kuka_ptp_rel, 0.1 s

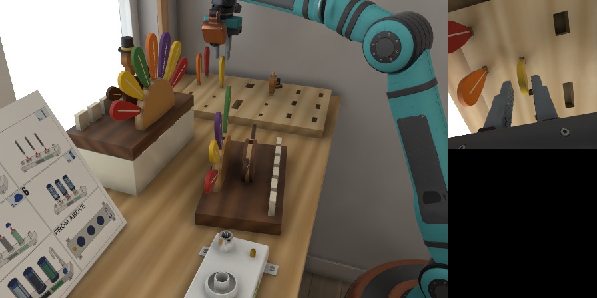R joints 26 24 64 0 92 -117, 809 -361 139, 0 0 -100, -100 -2 0, 24. Base. Camera 395 855 554, 27 -82 -51, -95 -33 3

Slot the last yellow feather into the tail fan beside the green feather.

PTP_REL {A1 0.03, A2 -0.02, A3 0.45, A4 0.00, A5 -0.43, A6 -0.03}
